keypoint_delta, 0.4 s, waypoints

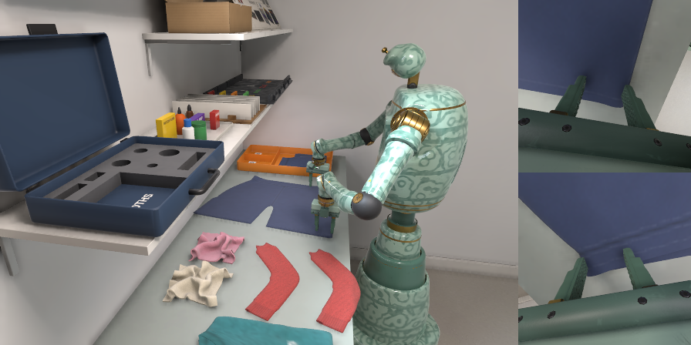R 301 783 1726, -1 100 -1, -95 -1 33, 52. L 270 784 1291, 1 100 0, 94 -1 -34, 52. Base. Camera 1606, 0 38 92, 100 0 0

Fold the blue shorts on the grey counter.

R500507499 L500506500
